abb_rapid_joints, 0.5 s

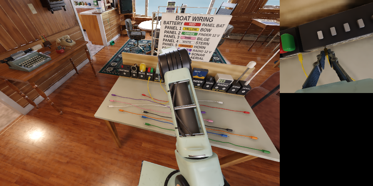R joints -26 54 -22 66 18 42 5, 744 151 71, 37 0 -93, -1 -100 0, 13. Torso joints 299. Base. Camera -3 154 637, 68 17 -71, 24 -97 0
MoveAbsJ [-25.5,54.2,-22.0,66.0,18.0,41.8,4.7], vmax, fine, tool0;
g_MoveTo 12.8;
Set_torso [299.2];
Set_base [0.0,0.0,0.0];

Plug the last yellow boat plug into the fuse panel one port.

MoveAbsJ [-25.6,54.1,-22.1,66.3,17.8,40.7,4.7], vmax, fine, tool0;
g_MoveTo 7.8;
Set_base [0.1,-0.1,0.0];
